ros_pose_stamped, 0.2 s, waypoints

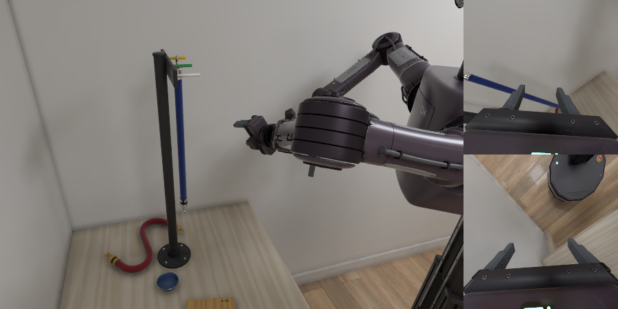R 350 -373 261, 0 0 -100, 0 100 0, 110. L 571 -84 493, 71 -62 -33, -54 -19 -82, 65. Base. Camera 348 774 902, 25 -84 -48, -95 -31 3
right_pose: {position: {x: 0.3503, y: -0.3730, z: 0.2606}, orientation: {x: 0.000, y: -1.000, z: -0.001, w: 0.001}}
right_gripper: {position: 0.1100}
left_pose: {position: {x: 0.5707, y: -0.0841, z: 0.4930}, orientation: {x: -0.517, y: 0.630, z: -0.570, w: 0.098}}
left_gripper: {position: 0.0645}
base: {forward: 0.0000, left: 0.0000, turn_left: 0.000}

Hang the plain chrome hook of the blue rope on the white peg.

right_pose: {position: {x: 0.3505, y: -0.3731, z: 0.2606}, orientation: {x: 0.000, y: -1.000, z: -0.001, w: 0.001}}
left_pose: {position: {x: 0.5927, y: -0.0863, z: 0.5189}, orientation: {x: -0.568, y: 0.540, z: -0.614, w: 0.090}}
base: {forward: -0.0001, left: 0.0000, turn_left: 0.000}
